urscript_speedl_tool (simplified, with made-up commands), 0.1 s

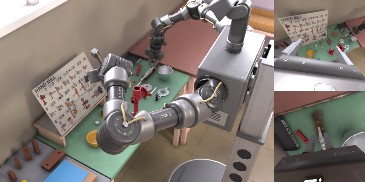R 101 1169 1611, -10 99 6, 85 12 -51, 29. L -155 791 1011, -31 66 69, 91 0 42, 110. Base. Camera 1908, 0 65 76, 100 0 0

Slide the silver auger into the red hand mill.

right: speedl(in_tool([-0.002, 0.012, 0.059, 0.00, 0.00, 0.00]), a=5)
right: rq_move(188)
left: speedl(in_tool([0.000, 0.000, 0.000, 0.00, 0.00, 0.00]), a=5)
left: rq_move(0)
set_base([0.000, 0.000, 0.00])
